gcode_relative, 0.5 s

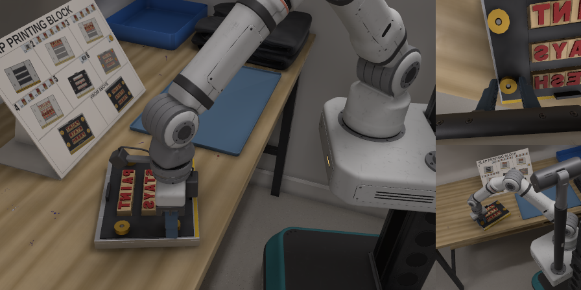R 498 403 44, 0 0 -100, 11 -99 0, 34. Camera 397 988 655, 4 -81 -59, -100 -8 5

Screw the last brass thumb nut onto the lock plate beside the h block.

G91 G1 X-0.5 Y-0.3 Z0.0 A-0.1 B0.0 C15.9 S18.2
